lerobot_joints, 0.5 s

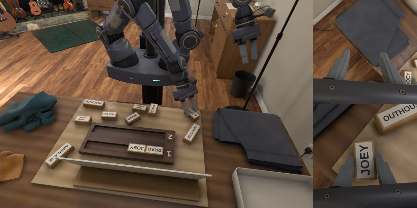R joints -49 68 11 100 69 -29 112, 367 249 39, 45 40 -80, 66 -75 0, 35. L joints 104 -41 38 124 39 46 138, 289 445 289, 38 34 -86, 66 -75 0, 50. Torso joints 499. Base. Camera 972 143 629, -73 -7 -68, -12 99 2
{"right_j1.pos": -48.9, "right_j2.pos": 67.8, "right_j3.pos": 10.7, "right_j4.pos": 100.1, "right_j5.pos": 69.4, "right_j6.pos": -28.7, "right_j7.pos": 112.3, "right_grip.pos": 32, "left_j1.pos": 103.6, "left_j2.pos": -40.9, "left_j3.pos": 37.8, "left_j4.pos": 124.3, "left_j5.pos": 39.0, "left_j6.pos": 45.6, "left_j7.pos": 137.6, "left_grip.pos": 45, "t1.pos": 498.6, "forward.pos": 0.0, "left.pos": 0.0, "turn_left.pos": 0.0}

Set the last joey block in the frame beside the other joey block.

{"right_j1.pos": -50.1, "right_j2.pos": 61.1, "right_j3.pos": 10.3, "right_j4.pos": 100.9, "right_j5.pos": 84.6, "right_j6.pos": -32.2, "right_j7.pos": 105.8, "right_grip.pos": 0, "left_j1.pos": 103.6, "left_j2.pos": -40.9, "left_j3.pos": 37.8, "left_j4.pos": 124.3, "left_j5.pos": 39.0, "left_j6.pos": 45.7, "left_j7.pos": 137.6, "left_grip.pos": 45, "t1.pos": 498.5, "forward.pos": -0.1, "left.pos": 0.1, "turn_left.pos": 0.0}
